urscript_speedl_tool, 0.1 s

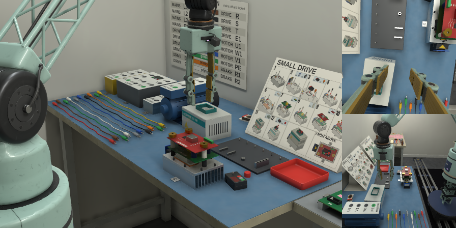R 87 561 1718, -1 100 -3, -86 -2 -50, 62. Base. Camera 734, -1 34 94, 100 3 0

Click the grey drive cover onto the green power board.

speedl(in_tool([-0.168, -0.161, 0.039, -0.04, 0.00, 0.15]), a=5)
rq_move(165)
set_base([0.000, 0.000, 0.00])
